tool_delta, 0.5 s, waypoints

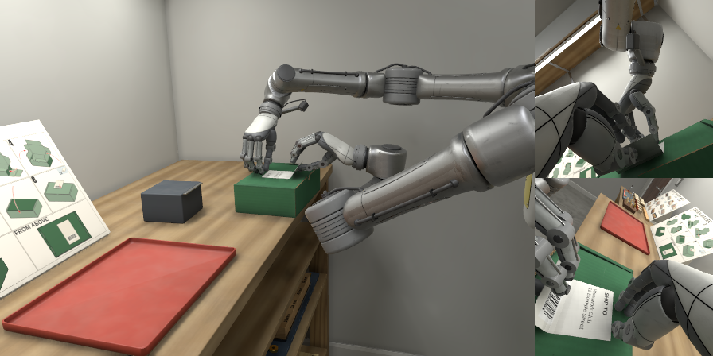R -23 286 1171, -2 100 -2, -57 -3 -82, 16, tips 16 37 133, 25 69 136, 6 69 135, -11 70 131. L 74 262 1135, -82 50 27, 50 86 -6, 14, tips 15 -31 134, 25 -61 136, 6 -61 135, -11 -62 131. Base. Camera 1226, -1 26 97, 100 4 0

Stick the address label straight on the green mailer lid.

R499498510501500500517t498486502i501503501m500505502r500500500 L501503497500500500486t501488497i498509497m500505498r500508500 B500500500
